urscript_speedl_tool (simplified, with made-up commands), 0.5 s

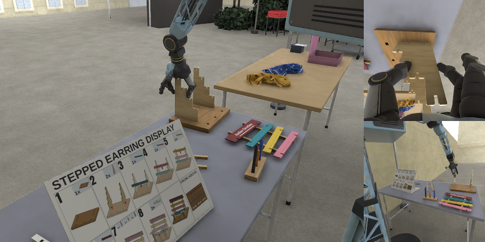R 2 495 1342, 10 96 27, -87 -5 49, 61, tips 0 -43 175, 30 97 176, 0 41 178, -30 97 176. Base. Camera 662, 1 44 90, 100 -1 0

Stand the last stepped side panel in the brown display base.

speedl(in_tool([-0.006, 0.005, -0.014, 0.00, 0.10, 0.00]), a=5)
rq_move(145)
set_thumb([0.000, -0.024, 0.002])
set_index([0.000, 0.000, 0.000])
set_middle([0.000, 0.033, 0.004])
set_ring([0.000, 0.000, 0.000])
set_base([0.000, 0.000, 0.000])
